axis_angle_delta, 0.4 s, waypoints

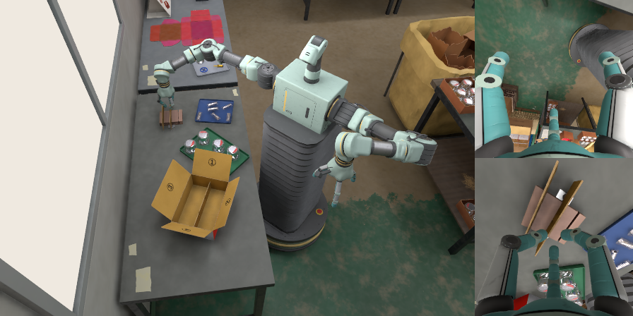R 272 -734 937, 0 0 -100, -72 70 0, 26, tips 0 -21 147, 18 11 146, -18 10 147. L 383 342 1241, 0 0 -100, 0 -100 0, 142, tips 0 82 147, 71 -41 147, -71 -41 147. Base. Camera 1182 535 2345, -48 -40 -78, -63 77 -1

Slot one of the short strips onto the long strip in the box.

right position: 0.1 0.0 -5.7; rotation: 0.13 0.19 0.97 0.6; gripper: 2.6; thumb: 0.0 0.1 -0.1; index: 0.0 0.0 0.0; middle: 0.1 -0.1 0.0
base: 0.0 0.0 0.0
